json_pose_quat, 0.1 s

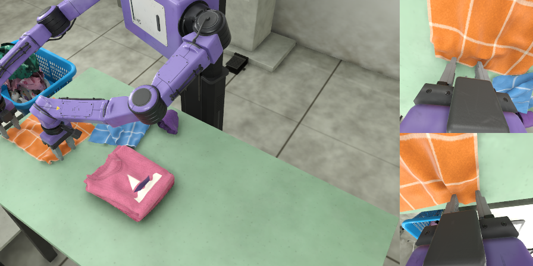R 644 -206 814, -1 0 -100, 96 26 -1, 42. L 543 15 814, -1 -1 -100, -97 -26 1, 46. Base. Camera 720 919 1835, -43 -48 -76, -74 67 0
{"right": {"position": [0.644, -0.206, 0.814], "rotation": [0.004, -0.607, -0.795, 0.004], "gripper": 0.042}, "left": {"position": [0.543, 0.015, 0.814], "rotation": [0.005, 0.794, -0.608, 0.000], "gripper": 0.046}, "base": [0.000, 0.000, 0.000]}

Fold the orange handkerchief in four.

{"right": {"position": [0.646, -0.206, 0.824], "rotation": [0.005, -0.607, -0.795, 0.004]}, "left": {"position": [0.545, 0.015, 0.823], "rotation": [0.005, 0.794, -0.608, -0.001]}}
